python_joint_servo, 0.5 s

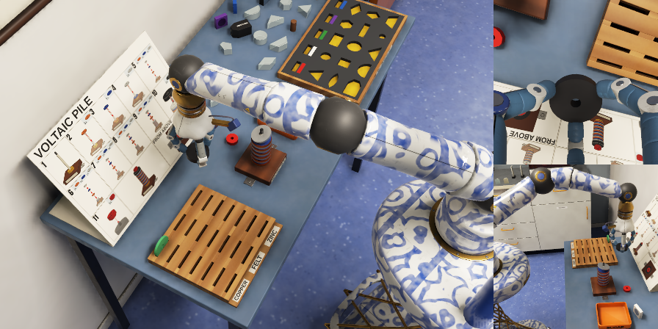R joints -46 62 -45 57 -140 -74 94, 608 273 127, 1 0 -100, -8 100 0, 46, tips 0 -31 146, 27 16 146, -27 16 146. Torso joints 570. Base. Camera -32 725 1171, 42 -40 -82, -69 -72 0
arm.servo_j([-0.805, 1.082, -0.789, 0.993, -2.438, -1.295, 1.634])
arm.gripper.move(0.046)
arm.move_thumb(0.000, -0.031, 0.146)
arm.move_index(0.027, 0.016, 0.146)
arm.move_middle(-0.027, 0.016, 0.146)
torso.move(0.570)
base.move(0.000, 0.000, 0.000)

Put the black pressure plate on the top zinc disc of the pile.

arm.servo_j([-0.828, 0.801, -0.808, 1.457, -2.541, -1.143, 0.887])
arm.gripper.move(0.031)
arm.move_thumb(0.000, -0.017, 0.141)
arm.move_index(0.008, 0.004, 0.138)
arm.move_middle(-0.009, 0.005, 0.138)
